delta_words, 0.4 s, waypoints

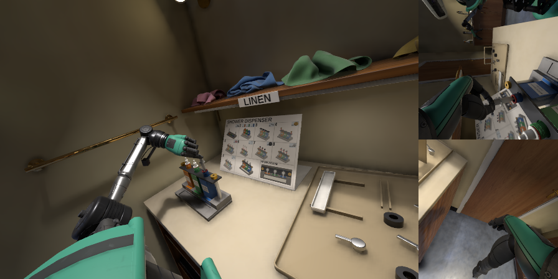R 372 347 -165, 0 100 0, 91 0 41, 96, tips 15 -12 123, 21 106 124, 4 106 125, -13 107 122, -28 104 102. L -103 220 584, 68 64 35, -50 6 86, 0, tips 16 -37 125, 17 -55 126, 7 -44 67, -10 -42 59, -22 -41 54. Base. Head 67 9. Camera 441, -8 27 96, 96 27 0

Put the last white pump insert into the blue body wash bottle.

R right 0 L right 1 down 11t501494498i501505498m500500500r500500500l500500500 B500500500 E500500
